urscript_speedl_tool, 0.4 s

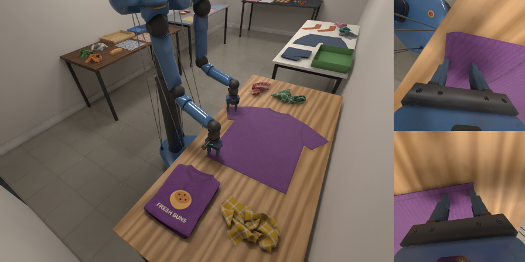R 68 972 823, 0 100 0, -84 0 54, 49. L 240 972 1273, 0 100 0, 100 0 -2, 49. Base. Camera 1798, -3 68 73, 100 4 0

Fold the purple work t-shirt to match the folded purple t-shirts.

speedl(in_tool([-0.001, 0.000, 0.012, 0.00, 0.00, 0.00]), a=5) # right
rq_move(122) # right
speedl(in_tool([-0.002, -0.001, 0.014, 0.00, 0.00, 0.00]), a=5) # left
rq_move(122) # left
set_base([0.000, 0.000, 0.000])
